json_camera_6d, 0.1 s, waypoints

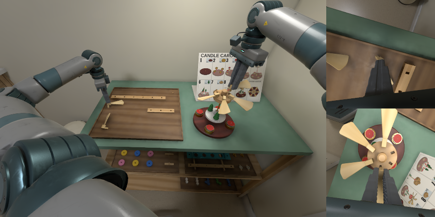R 311 -103 587, 0 73 69, -25 -67 70, 11. L -334 -47 800, 0 72 69, -38 -64 67, 0. Base. Head 40 43. Camera 568, 0 -73 -68
{"right": {"position": [0.311, -0.103, 0.587], "rotation": [-0.969, 0.169, -0.182, -0.249, -0.665, 0.704], "gripper": 0.011}, "left": {"position": [-0.334, -0.047, 0.800], "rotation": [-0.927, 0.259, -0.273, -0.376, -0.640, 0.670], "gripper": 0.000}, "base": [0.000, 0.000, 0.000], "head": [0.698, 0.749]}

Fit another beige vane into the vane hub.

{"right": {"position": [0.311, -0.103, 0.587], "rotation": [-0.967, 0.174, -0.187, -0.255, -0.664, 0.703], "gripper": 0.000}, "left": {"position": [-0.329, -0.034, 0.792], "rotation": [-0.925, 0.260, -0.276, -0.380, -0.632, 0.675], "gripper": 0.000}, "base": [0.000, 0.000, 0.000], "head": [0.691, 0.748]}
